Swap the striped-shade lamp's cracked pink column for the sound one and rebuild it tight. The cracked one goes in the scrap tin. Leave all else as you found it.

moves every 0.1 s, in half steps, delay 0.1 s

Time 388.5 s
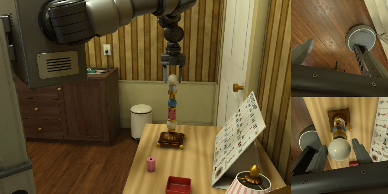C518 R531573538500600500598500478054e528484479 L398526608500600500560500420110e341438585

R500500500500620500500e498496502
R500500500500620500500e498496502
R500498500500620500500
R500500500500618500500e500502502
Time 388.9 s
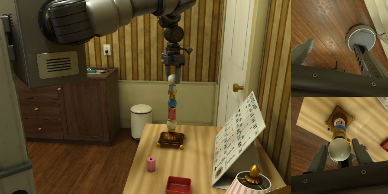C518 R531573538500600500543500410054e528484479 L398526608500600500560500420110e341438585

R500500498500618500500e498498504
R500500498500620500500e498498504
R498500500500622500500e500500500
R498500500500620500500e500500500
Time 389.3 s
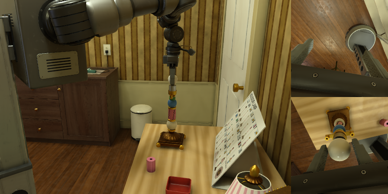C518 R531573538500600500475500403054e528484479 L398526608500600500560500420110e341438585

R500500500500618500500e500500500
R500500500500618500500e500502500
R502500500500620500500e500502500
R500500498500620500500e500498500
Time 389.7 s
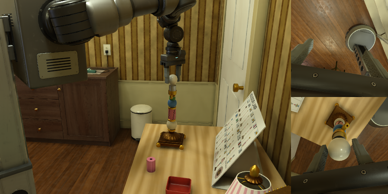C518 R531573538500600500409500460054e528484479 L398526608500600500560500420110e341438585

R500500498500620500500e500498500
R500498498500620500500e500500500
R500500500500620500500e500502500
R500500500500618500500e500504502
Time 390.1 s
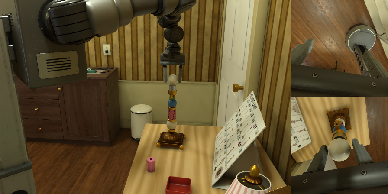C518 R531573537500600500404500529054e528484479 L398526608500600500560500420110e341438585

R500500500500596500500
R500500500500554500500
R500500500500518500500
hold
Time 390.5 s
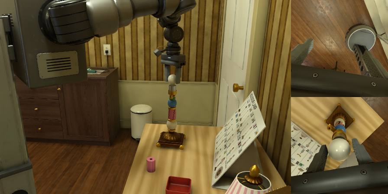C518 R531573538500600500432500574054e529485479 L398526608500600500560500420110e341438585

R498500498500500500487
hold
hold
hold
hold
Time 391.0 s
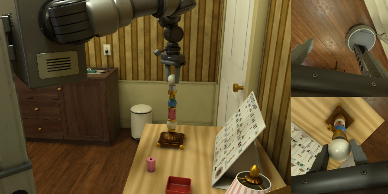C518 R531573537500600500432500574044e529485479 L398526608500600500560500420110e341438585

hold
R500500500500474500497
R500500500500430500497
R500500500500394500500e489474505
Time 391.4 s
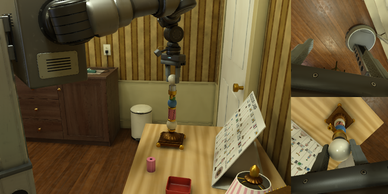C518 R531573537500600500420500560043e529485479 L398526608500600500560500420110e341438585

R500500502500378500500
R500500502500376500500
R500500502500376500500
R500500502500376500500e483468508
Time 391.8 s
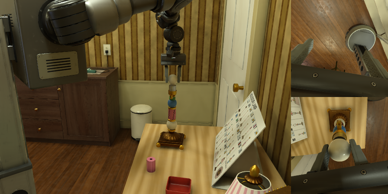C518 R531573537500600500400500493043e527480480 L398526608500600500560500420110e341438585

R500500502500374500500
R498500500500376500500e489482505
R498500500500376500500e498496502
R498500500500376500500e504506499
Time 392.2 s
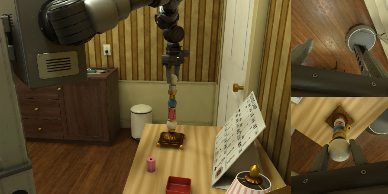C518 R531573537500600500447500415043e524475481 L398526608500600500560500420110e341438585

R498500500500374500500e502504500
R498500500500376500500e500502502
R498500500500374500500e500502502
R498500500500376500500e500502502
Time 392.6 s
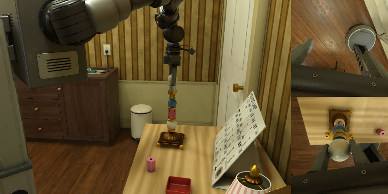C518 R531573538500600500528500404043e524476481 L398526608500600500560500420110e341438585

R498500500500376500500e498500504
R498500500500376500500e500502502
R498500500500376500500e500502502
R498500498500376500500e502502500
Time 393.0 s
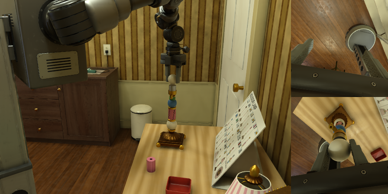C518 R531573538500600500584500446043e524475481 L398526608500600500560500420110e341438585

R498500498500376500500e500500500
R498500498500374500500e502502500
R500500498500376500500e500502502
R500500498500376500500e498496502
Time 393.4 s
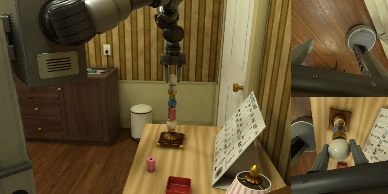C518 R531573538500600500593500536043e524475481 L398526608500600500560500420110e341438585

R500500498500376500500e498500504
R500500498500374500500e502504500
R500500500500376500500
R500500500500376500500
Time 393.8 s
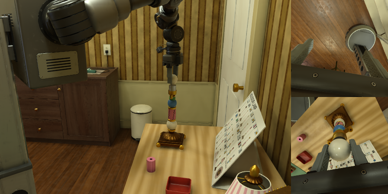C518 R531573538500600500536500593043e524475481 L398526608500600500560500420110e341438585

R500500500500374500500
R500500500500400500500
R500500500500444500500
hold
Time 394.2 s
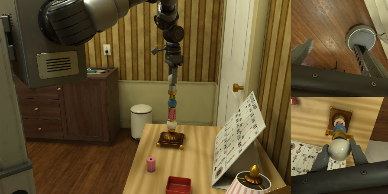C518 R531573537500600500472500596043e521471482 L398526608500600500560500420110e341438585

R500500500500498500500
hold
R500500500500500500510
hold
hold
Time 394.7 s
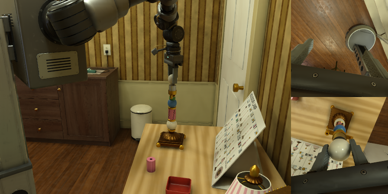C518 R531573537500600500471500596043e521471482 L398526608500600500560500420110e341438585

hold
R502500500500508500500
R502500500500546500500
R500500500500590500500
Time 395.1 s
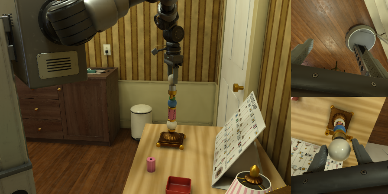C518 R531573538500600500475500597053e521472482 L398526608500600500560500420110e341438585

R500500498500618500500
R500502498500624500500
R500500498500624500500
R500500500500624500500
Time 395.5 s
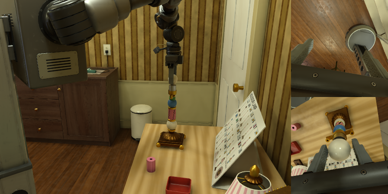C518 R531573537500600500548500588053e525477480 L398526608500600500560500420110e341438585

R500500500500624498500
R500500500500624500500
R500500500500624500500
R500500500500624500500e506520499
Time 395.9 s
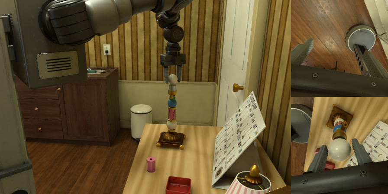C518 R531573538500600500597500524053e528483479 L398526608500600500560500420110e341438585

R500502500500624500500e502508500
R500500500500624500500e500500500
R498498500500624500500e500498500
R498500498500624500500e500502502
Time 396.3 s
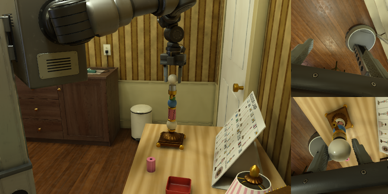C518 R531573538500600500588500453053e528484479 L398526608500600500560500420110e341438585

R500500498500622500500e500500500
R500500498500622500500e502504498
R500498500500624500500e500500500
R500500500500624500500e500500500
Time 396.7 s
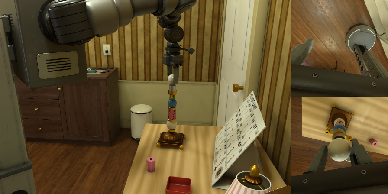C518 R531573538500600500515500401053e529484479 L398526608500600500560500420110e341438585

R500500500500624500500e498496502
R500500500500624500500e498496502
R500500500500624500500e498496502
R500500500500624500500
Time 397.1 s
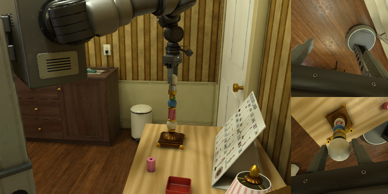C518 R531573538500600500437500423053e528483479 L398526608500600500560500420110e341438585

R500500500500622500500e500502500
R500500498500624500500e500500500
R500500498500624500500e498494502
R498500500500624500500e500500500
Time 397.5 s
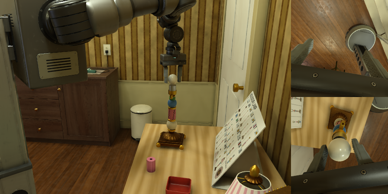C518 R531573538500600500401500484053e528484479 L398526608500600500560500420110e341438585

R500500500500622500500
R500500500500616500500e504514499
R502500498500578500500
R500498498500534500500
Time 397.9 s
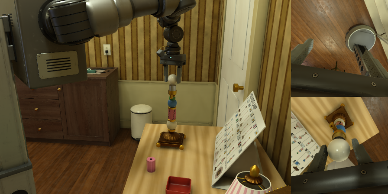C518 R531573538500600500426500567053e529486479 L398526608500600500560500420110e341438585

hold
R500500500500500500488
R500500500
hold
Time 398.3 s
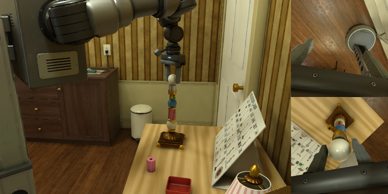C518 R531573537500600500431500572053e529486479 L398526608500600500560500420110e341438585

hold
R500500500500492500496
R500500500500454500500
R500500500500410500500
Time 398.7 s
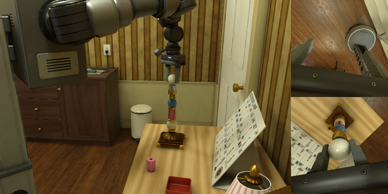C518 R531573537500600500428500570043e529485479 L398526608500600500560500420110e341438585

R500500500500382500500e489472505
R500500500500376500500
R500500500500374500500
R500500500500374500500
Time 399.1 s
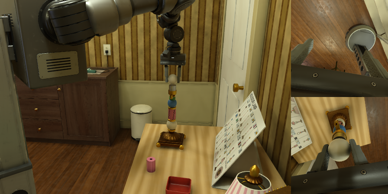C518 R531573537500600500401500512043e527481479 L398526608500600500560500420110e341438585

R500500500500374500500e483468508
R500500500500376500500
R498500500500376500500e491486505
R498500500500378500500e498500504
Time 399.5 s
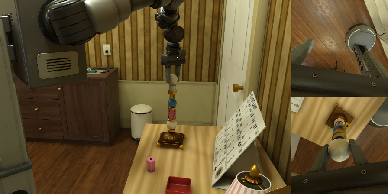C518 R531573537500600500425500434043e525476481 L398526608500600500560500420110e341438585

R500500500500376500500e502506500
R498500500500376500500
R498500500500376500500e498500504
R498500500500374500500e502504500
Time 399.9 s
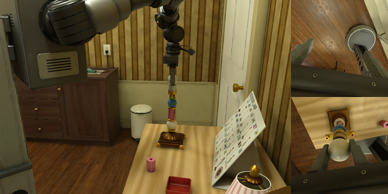C518 R531573538500600500498500400043e524475481 L398526608500600500560500420110e341438585

R500500500500374500500e504506499
R500500500500374500500e500502502
R498500500500376500500e500500500
R498500500500376500500e500500500
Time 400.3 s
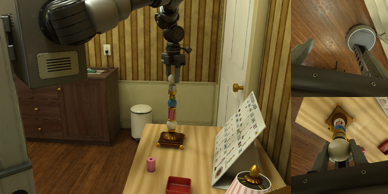C518 R531573538500600500573500432043e524476481 L398526608500600500560500420110e341438585

R500502500500376500500e500500500
R500502500500376500500e498498502
R500502500500376500500e500500500
R500502500500376500500e502504498
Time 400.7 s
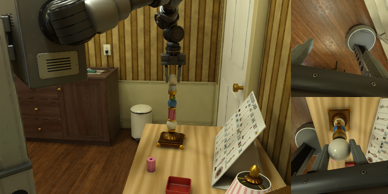C518 R531573538500600500598500518043e524475481 L398526608500600500560500420110e341438585

R500502500500376500500e502502498
R500502500500376500500e500502502
R500502500500376500500
R500502500500376500500
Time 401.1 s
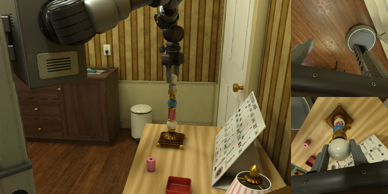C518 R531573538500600500562500579043e524475481 L398525608500600500560500420110e341438585

R500502500500376500500
R500502500500384500500
R500502500498422500500
hold
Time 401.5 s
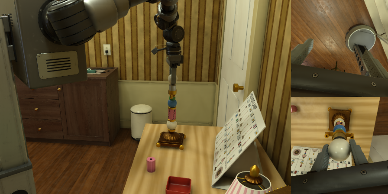C518 R531573538500600500484500599043e521471482 L398526608500600500560500420110e341438585

R500502500500492500500
hold
hold
R500502500500502500511
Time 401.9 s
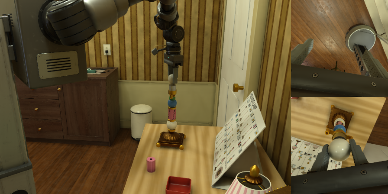C518 R531573538500600500469500595043e520470483 L398526608500600500560500420110e341438585

hold
hold
hold
hold
hold
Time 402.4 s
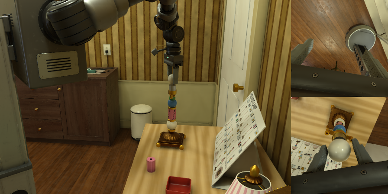C518 R531573538500600500469500595054e520470483 L398526608500600500560500420110e341438585

R500498500500524500500
R500500500500568500500
R500500500500606500500
R500500498500622500500
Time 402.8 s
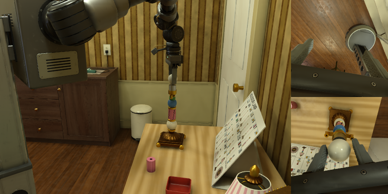C518 R531573538500600500496500600054e521471482 L398526608500600500560500420110e341438585

R500500498500624500500
R500500498500624500500
R500500500500624500500
R500500500500624500500
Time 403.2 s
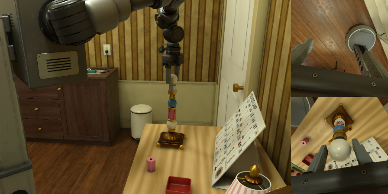C518 R531573538500600500578500562054e526478480 L398526608500600500560500420110e341438585

R500500500500624500500
R500500500500622498500
R500500500500624498500e506520499
R500500500500624500500e504512499
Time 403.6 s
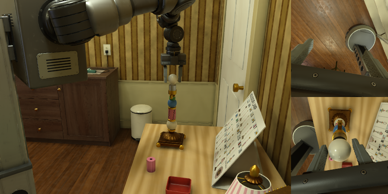C518 R531573538500600500599500484054e528483479 L398526608500600500560500420110e341438585

R500500500500624500500e500502500
R500500500500622500500e500500500
R498500498500624500500e500500500
R500498500500624500500e500500500
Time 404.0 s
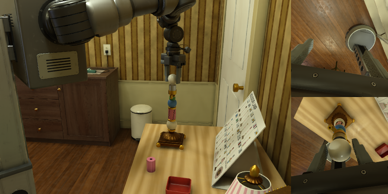C518 R531573538500600500555500416054e528484479 L398526608500600500560500420110e341438585

R500500500500624500500e500502500
R500500500500622500500e500500500
R500500498500624500500e500498500
R500500498500624500500e500498500
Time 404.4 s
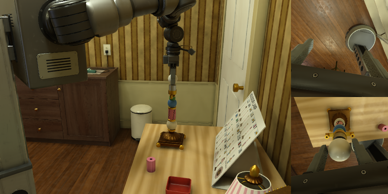C518 R531573538500600500476500403054e528484479 L398526608500600500560500420110e341438585

R500500500500626500500e500500500
R500500500500626500500e500504502
R500500500500626500500e500500500
R500500500500624500500e500500500
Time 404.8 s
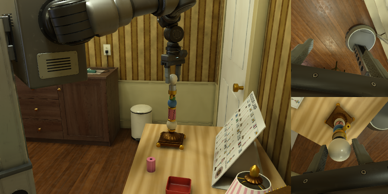C518 R531573538500600500412500453054e528484479 L398526608500600500560500420110e341438585

R500500498500622500500e500500500
R500500500500624500500e500500500
R500500498500624500500e500502502
R500498500500624500500e500500500
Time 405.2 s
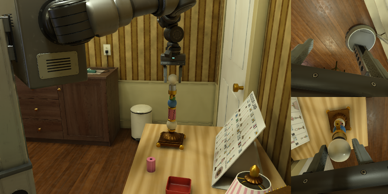C518 R531573538500600500406500534054e528484479 L398526608500600500560500420110e341438585

R500500500500598500500
R500500500500554500500
R500500498500518500500
hold
